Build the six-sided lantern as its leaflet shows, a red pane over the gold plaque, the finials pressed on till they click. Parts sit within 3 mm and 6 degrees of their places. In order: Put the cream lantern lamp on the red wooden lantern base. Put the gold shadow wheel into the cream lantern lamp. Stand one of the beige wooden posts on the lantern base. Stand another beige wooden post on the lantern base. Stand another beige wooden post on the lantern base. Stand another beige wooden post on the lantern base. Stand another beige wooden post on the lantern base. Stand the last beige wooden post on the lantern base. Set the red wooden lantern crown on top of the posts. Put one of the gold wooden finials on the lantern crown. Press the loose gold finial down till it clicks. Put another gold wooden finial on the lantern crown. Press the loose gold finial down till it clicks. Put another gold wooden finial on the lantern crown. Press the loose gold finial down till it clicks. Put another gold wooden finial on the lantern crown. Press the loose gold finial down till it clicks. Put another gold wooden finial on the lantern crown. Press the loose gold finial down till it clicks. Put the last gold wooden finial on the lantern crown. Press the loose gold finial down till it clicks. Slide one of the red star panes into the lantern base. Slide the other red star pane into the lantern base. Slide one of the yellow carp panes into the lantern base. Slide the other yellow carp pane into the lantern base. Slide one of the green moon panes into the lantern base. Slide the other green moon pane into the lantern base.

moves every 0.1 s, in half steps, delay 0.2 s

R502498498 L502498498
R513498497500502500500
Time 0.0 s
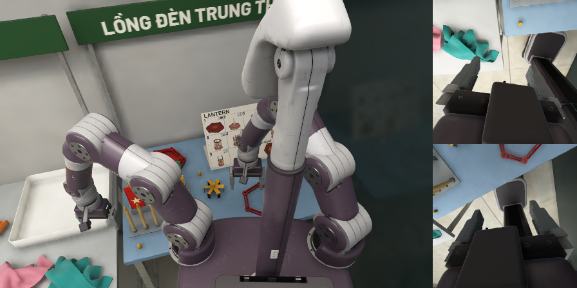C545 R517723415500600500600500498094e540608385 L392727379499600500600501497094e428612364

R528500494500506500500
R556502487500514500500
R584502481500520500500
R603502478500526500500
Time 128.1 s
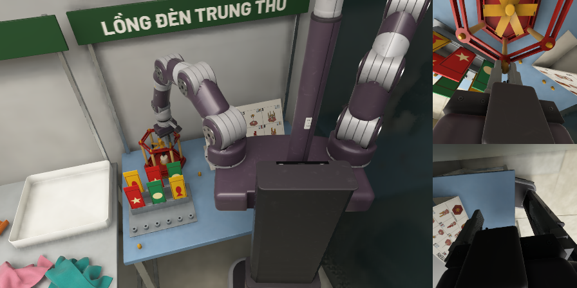C545 R625698454500600500536500407094e614574436 L432743495500600500579500562016e456627464

L500508498
L502508498
L502508498
L500498498
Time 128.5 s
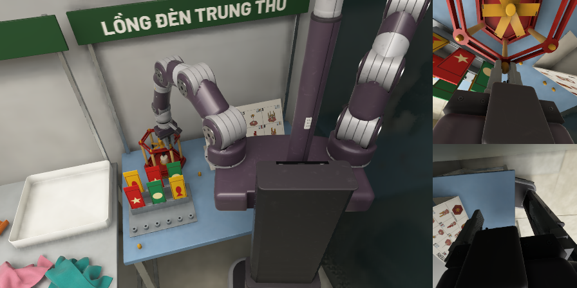C545 R625698454500600500536500407094e614574436 L432746495500600500579500562016e456629465

hold
L500498498
hold
hold
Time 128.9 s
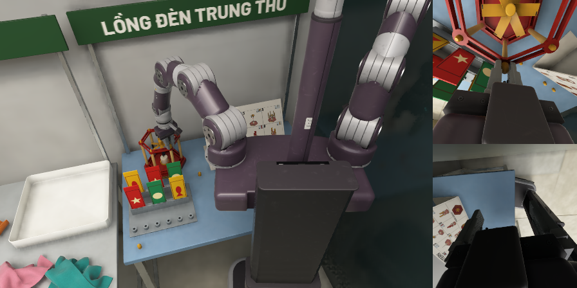C545 R625698454500600500536500407094e614574436 L432745495500600500579500562016e456629465

hold
L500498498500500500511
hold
hold
L502490498
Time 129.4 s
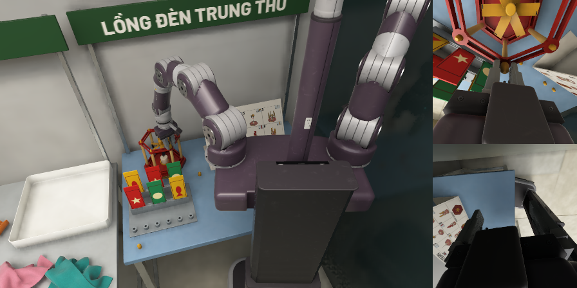C545 R625698454500600500536500407094e614574436 L432745495500600500579500562027e456629465

L502476498
L503470496
L501472496
L500482498
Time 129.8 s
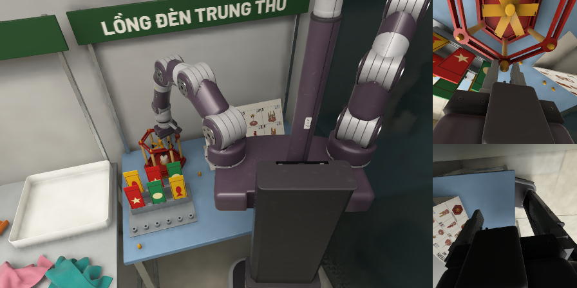C545 R625698454500600500536500407094e614574436 L433742495500600500579500562027e456626464

hold
hold
L500498498500500500473
hold
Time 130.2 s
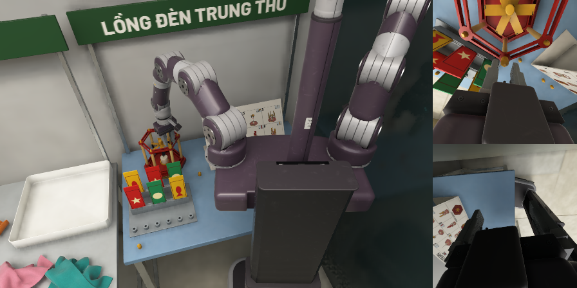C545 R625698454500600500536500407094e614574436 L432740495500600500579500562027e456624464

hold
hold
hold
L502504498
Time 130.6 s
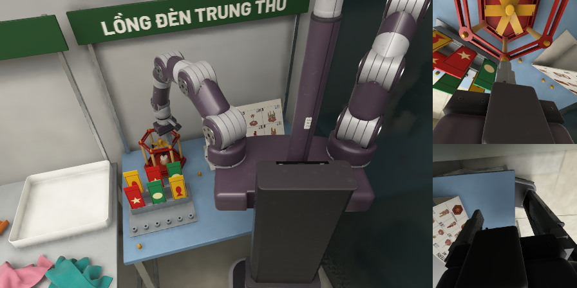C545 R625698454500600500536500407094e614574436 L432740495500600500579500562000e456624464

L502510498
L500514498
L501516496
L503518495
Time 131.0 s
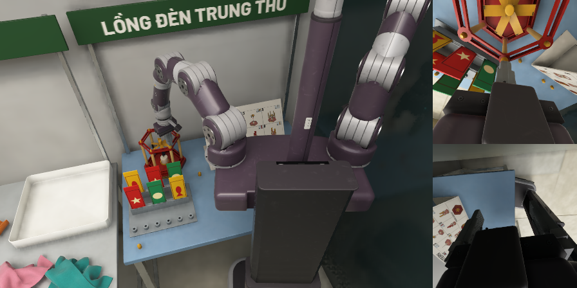C545 R625698454500600500536500407094e614574436 L432741495500600500579500562000e456625464

hold
hold
hold
L501504496
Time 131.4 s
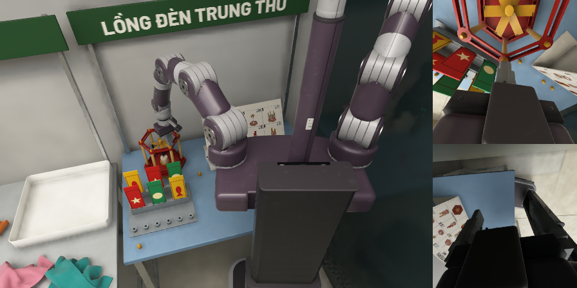C545 R625698453500600500536500407094e614574436 L432741495500600501579500562000e456626464

L503490495
L511480496
L525474497500502500540
L557482493500508500540
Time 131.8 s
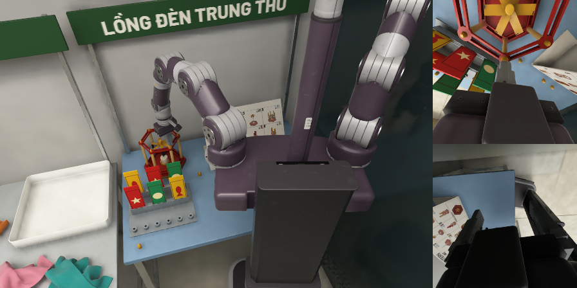C545 R625698454500600500536500407094e614574436 L433739495500600500579500562000e457624464

L584492491500512500540
L600500490500514500513
L606508494500516500500
L603518495500520498500
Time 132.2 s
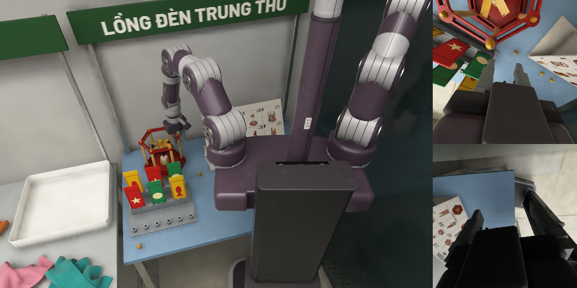C545 R625698454500600500536500407094e614574436 L449737494500600500583500555044e466618466

L601528497500522498500
L598538502500520498500
L595546506500520498500
L590554509500520498500
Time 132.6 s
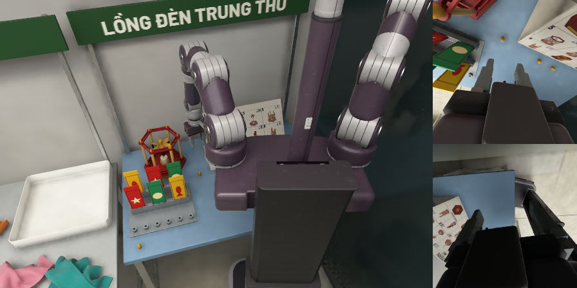C545 R625698454500600500536500407094e614574436 L471743494500600500591500542044e479621471

L586560510500520498500
L583564511500520498500
L583562511502518500500
L586560510502518500500
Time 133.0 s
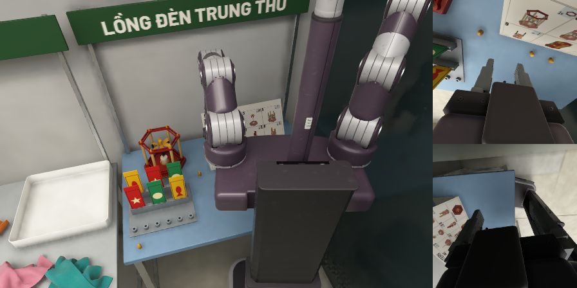C545 R625698454500600500536500407094e614574436 L488755496500600499595500530044e489629476

L588560510502520498500
L588558508502520498500
L588556508500520498500
L590556509500518498500
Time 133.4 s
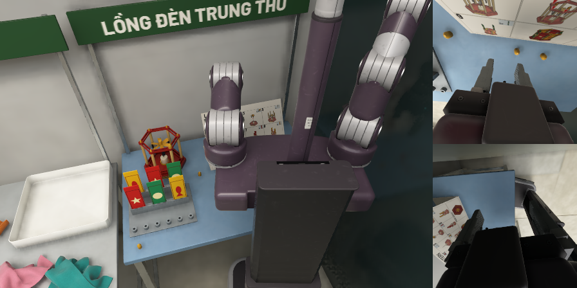C545 R625698454500600500536500407094e614574436 L510770499499600500599501515044e508646478

L589554506502518498500
L577546504503516496500
L563536503503512496500
L547526502500508498500
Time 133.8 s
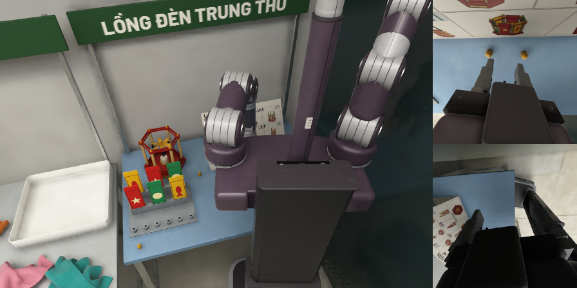C545 R625698454500600500536500407094e614574436 L528781501499600500600501502044e521659476

L528516502500506498500
L512508501
hold
hold
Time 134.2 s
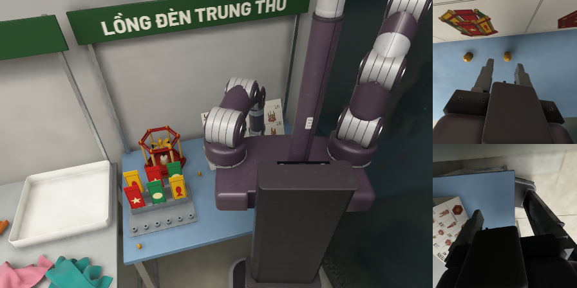C545 R625698454500600500536500407094e614574436 L535786501500600500600500497044e525664474

hold
hold
hold
L498498500
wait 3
